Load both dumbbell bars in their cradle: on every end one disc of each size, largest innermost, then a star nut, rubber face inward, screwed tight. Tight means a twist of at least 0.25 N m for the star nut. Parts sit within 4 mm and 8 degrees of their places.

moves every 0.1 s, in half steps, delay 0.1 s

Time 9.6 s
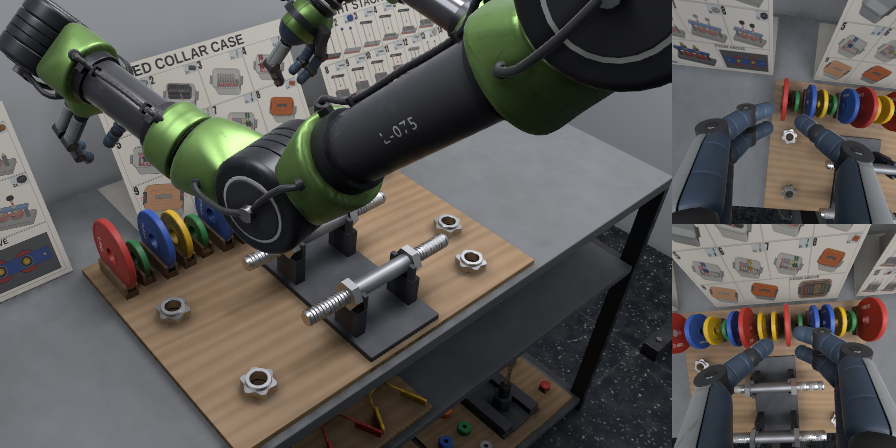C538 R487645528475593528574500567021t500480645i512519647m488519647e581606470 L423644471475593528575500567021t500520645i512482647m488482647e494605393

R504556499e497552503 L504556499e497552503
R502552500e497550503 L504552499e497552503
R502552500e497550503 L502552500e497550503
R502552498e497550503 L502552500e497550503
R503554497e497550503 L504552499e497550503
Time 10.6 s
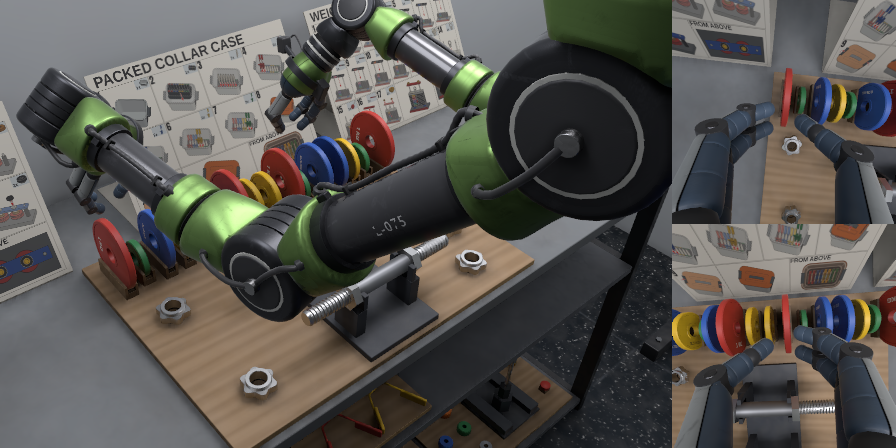C538 R487668528475593528574500567021t500480645i512519647m488519647e581628470 L423668471475593528575500567021t500520645i512482647m488482647e494627393

R504544499e497552503 L503544497e497552503
R504532499e495542505 L503532497e495542503
R502518500 L504518499
hold
L502500500
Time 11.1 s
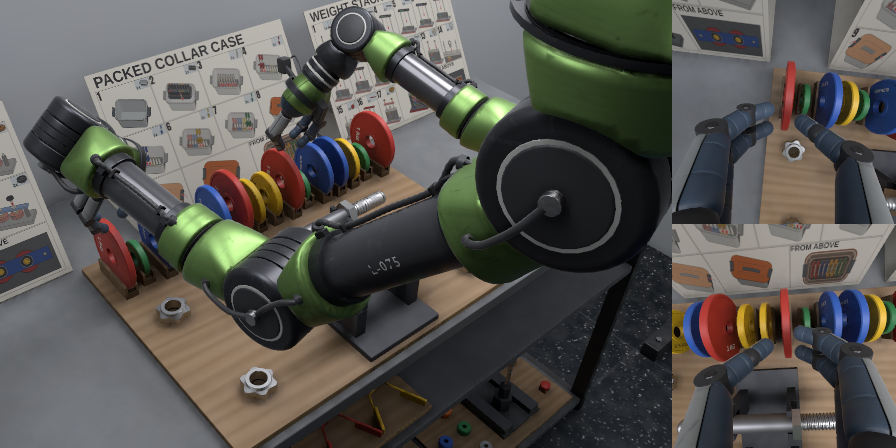C538 R487676528475593528574500567021t500480645i512519647m488519647e581638470 L423676471475593528575500567021t500520645i512482647m488482647e494637393

hold
R503500497
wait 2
R501510504 L499510506
R498522511500502500500 L495522515500502500500
R497532515500504500500 L491532523
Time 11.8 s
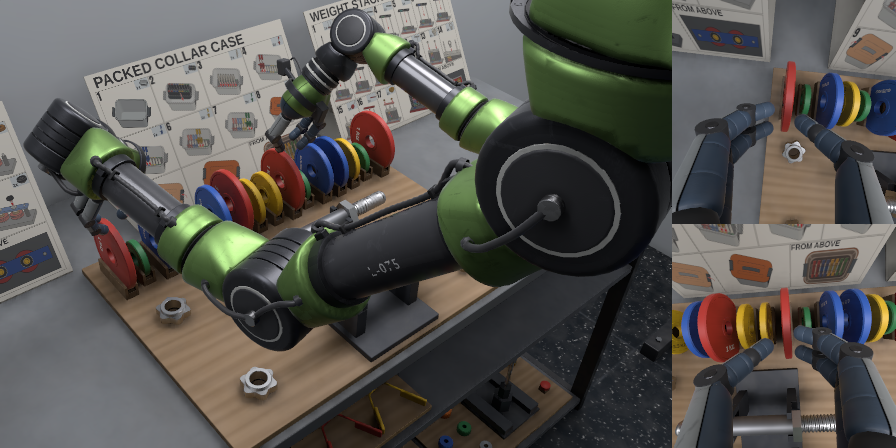C538 R487677528475593528574500567021t500480645i512519647m488519647e581638470 L423677471475593528575500567021t500520645i512482647m488482647e494637393

R495536515 L489534525
R493538516 L489538523500502500500
R493538514 L491538516
R494532510 L492532512
R497526507t500503500i500496500m500496500 L495526507t500496500i500504500m500504500
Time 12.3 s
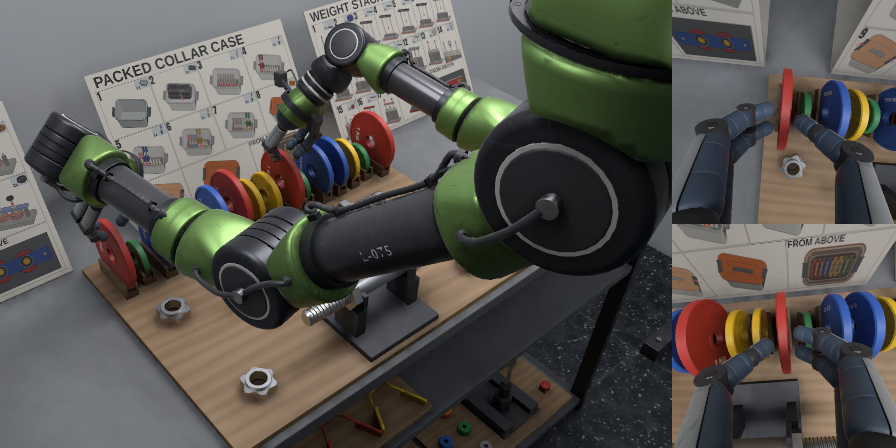C538 R485685532476593528576500566021t500480645i512519647m488519647e579636472 L420685476476593528576500566021t500520645i512482647m488482647e491633397

R499516504t500504500i500495500m500495500 L497514505t500495500i500505500m500505500
R500508502t500504500i500495500m500495500 L500508502t500495500i500505500m500505500
Rt500504500i500495500m500495500 L502504500t500495500i500505500m500505500
R502500500t500504500i500495500m500495500 Lt500495500i500505500m500505500
Rt500504500i500495500m500495500 Lt500501500i500505500m500505500
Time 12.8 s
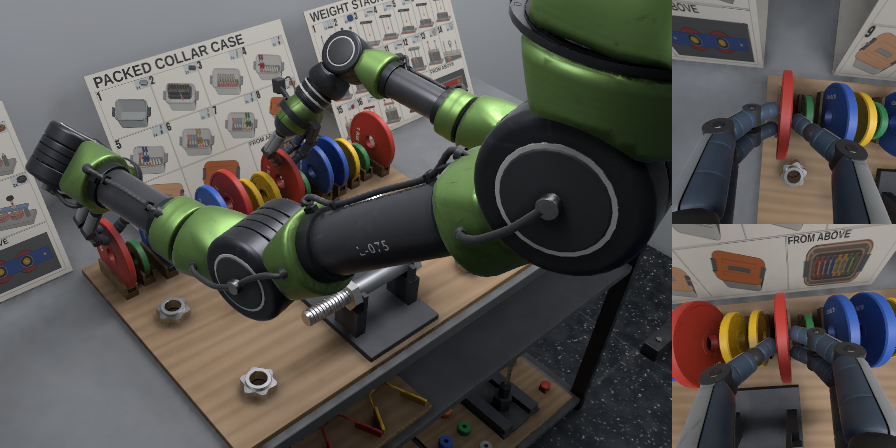C538 R485688533475593528576500566011t500485645i512513647m488513647e578635472 L420688477476593529576500565010t500514646i512487647m488487647e490631398

Rt500499500i500494500m500497500 Lt500499499i500501499m500501499
Rt500508497i500493497m500493497 Lt500489495i500507496m500507496
Rt500518491i500486493m500486493 Lt500478489i500514493m500514493
Rt500526486i500482490m500481490 Lt500474486i500519491m500519491
Ri500482490
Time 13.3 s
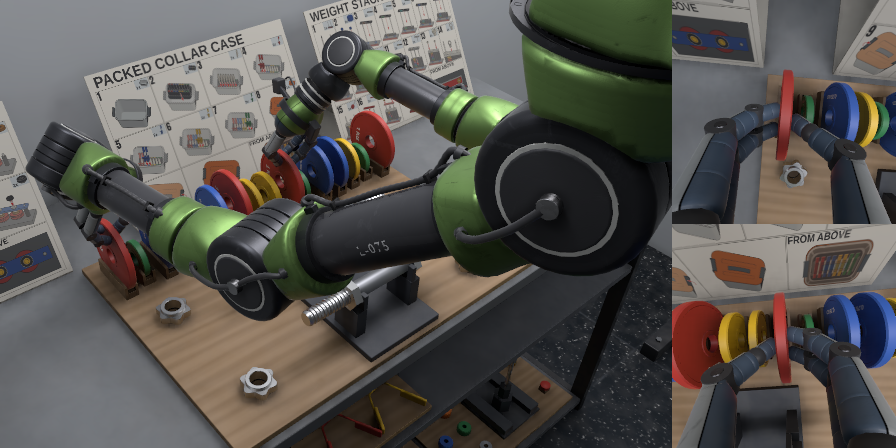C538 R485688533475593528576500566006t500486645i512510647m488510646e578635472 L420688477476593529576500566006t500512645i512489646m488489646e490631398

R502498498i500481491m500481491
hold
Ri500481491 Lt500477488
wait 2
R502478498 L503476497
R505456497 L505458497
R520430489498498500500 L514440491500500502500
R543408480498494502500 L531428481499498504500
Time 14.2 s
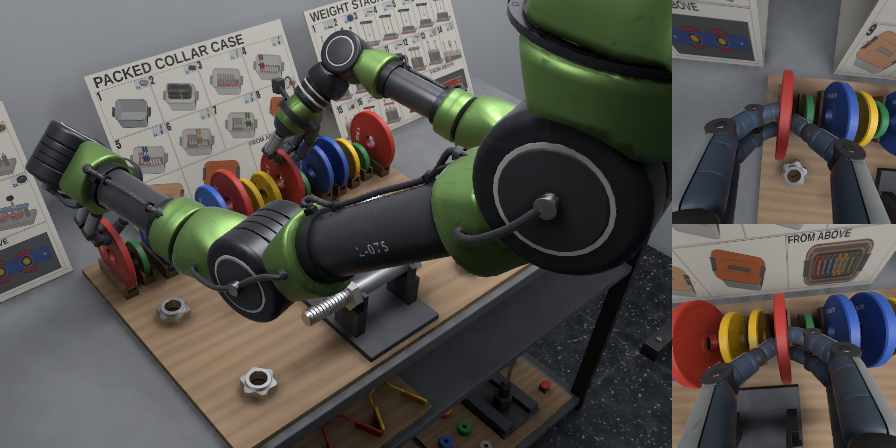C538 R484688532476593528575500566005t500488644i512510646m488510646e578635472 L420687477476593528575500566005t500511644i512489646m488489646e490632398

R581402468498492500500 L565430459495498505500
R610410461500488498500 L596444444493496506500
R632428468501488496500 L620466440493496506500
R640450477505490493500 L632486450
R645480488508494492500 L637502463498500500500
